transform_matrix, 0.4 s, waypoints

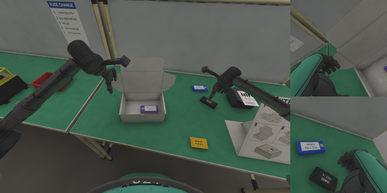R 543 -407 100, 0 0 -100, 69 -73 0, 74, tips 15 2 124, 21 91 125, 4 91 125, -12 92 122, -27 90 109. L 476 150 236, 0 2 -100, -100 -3 0, 68, tips 15 -6 124, 21 -88 125, 4 -88 125, -12 -88 122, -28 -89 109. Base. Head 0 46. Camera 103 0 578, 66 0 -75, 0 -100 0
right matrix: 0.727 0.686 0.002 0.543 0.686 -0.727 -0.002 -0.407 0.000 0.002 -1.000 0.100; gripper: 0.074; thumb: 0.015 0.002 0.124; index: 0.021 0.091 0.125; middle: 0.004 0.091 0.125; ring: -0.012 0.092 0.122; little: -0.027 0.090 0.109
left matrix: 0.032 -0.999 0.004 0.476 -0.999 -0.032 0.015 0.150 -0.015 -0.005 -1.000 0.236; gripper: 0.068; thumb: 0.015 -0.006 0.124; index: 0.021 -0.088 0.125; middle: 0.004 -0.088 0.125; ring: -0.012 -0.088 0.122; little: -0.028 -0.089 0.109
base: 0.000 0.000 0.000
head: 0.001 0.799

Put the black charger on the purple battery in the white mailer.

right matrix: 0.721 0.692 0.002 0.553 0.692 -0.721 -0.002 -0.408 0.000 0.002 -1.000 0.030; gripper: 0.063; thumb: 0.015 0.006 0.124; index: 0.021 0.085 0.125; middle: 0.004 0.087 0.125; ring: -0.012 0.089 0.122; little: -0.027 0.088 0.110
left matrix: 0.032 -0.999 0.004 0.476 -0.999 -0.032 0.015 0.150 -0.015 -0.005 -1.000 0.237; gripper: 0.067; ring: -0.012 -0.089 0.122; little: -0.027 -0.090 0.109
head: 0.003 0.799
